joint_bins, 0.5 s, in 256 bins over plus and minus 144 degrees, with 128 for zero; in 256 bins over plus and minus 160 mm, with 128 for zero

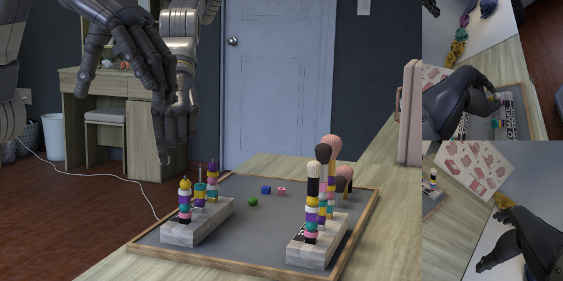R joints 0 28 12 119 2 -111 -12, 460 -245 1098, 0 0 -100, 100 0 0, 96, tips 15 -12 123, 21 106 124, 4 106 125, -13 107 122, -28 104 102. L joints 44 68 -111 107 61 -41 2, 379 22 951, 0 0 -100, -35 94 0, 5, tips 15 -32 125, 16 -60 125, 6 -44 67, -10 -41 59, -22 -40 54. Torso joints 698. Base. Camera 822 -856 1198, -37 90 -22, 92 38 1

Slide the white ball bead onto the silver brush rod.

128 128 128 128 128 128 128 255 128 128 128 128 128 128 128 128 128 128 128 128 128 128 128 135 127 132 131 121 123 141 0 128 128 128 128 128 128 128 128 128 128 128 128 128 128 128 128 128 128 128
